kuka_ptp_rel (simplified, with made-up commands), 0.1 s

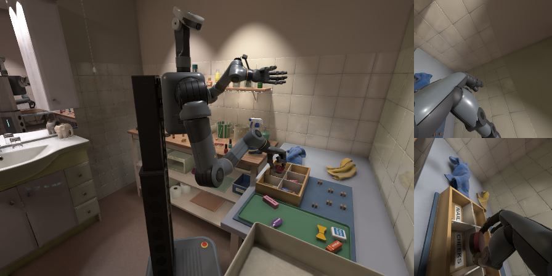R joints 6 13 -47 103 -33 -73 40, 521 -66 96, 23 -32 -92, 97 16 19, 26, tips 15 16 123, 26 73 125, 6 45 63, -13 42 57. L joints 39 62 -10 137 -147 64 -21, 532 66 568, 59 -79 14, -79 -54 30, 96, tips 17 13 122, 29 -106 123, 6 -107 125, -18 -107 121. Torso joints 764. Base. Camera 32 -875 552, 13 94 -32, 99 -14 -1

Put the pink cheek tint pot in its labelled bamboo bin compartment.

R: PTP_REL {A1 -0.31, A2 0.03, A3 -0.24, A4 -1.81, A5 -0.72, A6 1.60, A7 1.39}
R: GRIP(10.9)
